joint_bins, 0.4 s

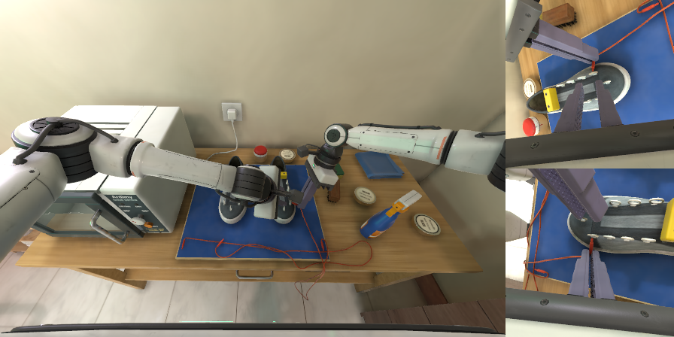R joints 83 35 -108 77 113 -70 -55, 460 -167 73, -27 25 -93, 96 1 -27, 4. L joints 82 14 -108 104 -133 52 6, 455 -97 115, 38 -41 -83, -88 11 -46, 22. Torso joints 364. Base. Head 0 49. Camera 148 0 611, 66 0 -75, 0 -100 0

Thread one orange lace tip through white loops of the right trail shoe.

128 128 128 128 128 128 129 1 133 116 126 120 140 140 123 25 128 128 128 128 128 128
